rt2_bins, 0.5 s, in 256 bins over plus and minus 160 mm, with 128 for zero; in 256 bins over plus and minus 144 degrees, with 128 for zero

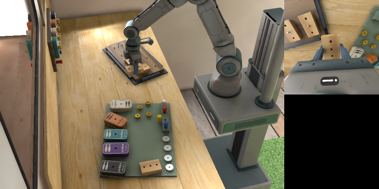R 484 -184 120, -1 0 -100, -11 99 0, 51. Base. Camera 767 1180 1174, -17 -73 -66, -97 24 -1

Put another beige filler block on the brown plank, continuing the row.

0 118 34 128 128 128 133 144 128 128 128
